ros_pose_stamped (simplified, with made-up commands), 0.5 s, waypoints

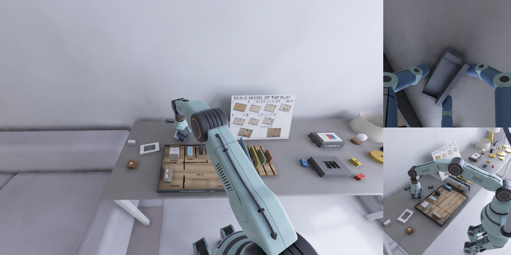R 654 27 24, 1 0 -100, 48 -88 1, 63, tips 0 -39 146, 34 19 147, -34 20 146. Base. Camera 51 181 692, 67 -26 -69, -36 -93 0
pose: {position: {x: 0.6545, y: 0.0266, z: 0.0242}, orientation: {x: 0.968, y: 0.249, z: 0.003, w: 0.003}}
gripper: {position: 0.0626}
thumb: {thumb_x: 0.0000, thumb_y: -0.0392, thumb_z: 0.1463}
index: {index_x: 0.0341, index_y: 0.0194, index_z: 0.1467}
middle: {middle_x: -0.0341, middle_y: 0.0197, middle_z: 0.1463}
base: {forward: 0.0000, left: 0.0000, turn_left: 0.000}

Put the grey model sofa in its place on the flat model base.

pose: {position: {x: 0.6547, y: 0.0266, z: 0.0214}, orientation: {x: 0.968, y: 0.249, z: 0.004, w: 0.003}}
gripper: {position: 0.0460}
thumb: {thumb_x: 0.0000, thumb_y: -0.0314, thumb_z: 0.1462}
index: {index_x: 0.0258, index_y: 0.0144, index_z: 0.1467}
middle: {middle_x: -0.0265, middle_y: 0.0159, middle_z: 0.1463}
base: {forward: 0.0001, left: 0.0001, turn_left: 0.000}
